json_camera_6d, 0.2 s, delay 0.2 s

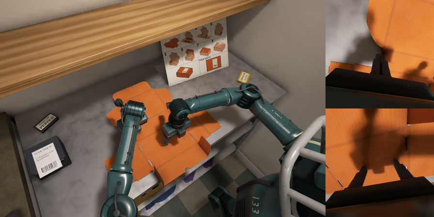R 51 131 836, -4 62 79, 84 -41 36, 76. L -138 90 817, -21 40 89, 84 -40 37, 3. Base. Camera 751, 4 -62 -79
{"right": {"position": [0.051, 0.131, 0.836], "rotation": [-0.544, -0.672, 0.503, 0.838, -0.409, 0.360], "gripper": 0.076}, "left": {"position": [-0.138, 0.090, 0.817], "rotation": [-0.509, -0.824, 0.250, 0.836, -0.402, 0.375], "gripper": 0.003}, "base": [0.000, 0.000, 0.000]}

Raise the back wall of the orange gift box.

{"right": {"position": [0.052, 0.137, 0.847], "rotation": [-0.532, -0.674, 0.512, 0.846, -0.405, 0.346], "gripper": 0.076}, "left": {"position": [-0.113, 0.108, 0.789], "rotation": [-0.496, -0.824, 0.274, 0.848, -0.391, 0.357], "gripper": 0.003}, "base": [0.000, 0.000, 0.000]}
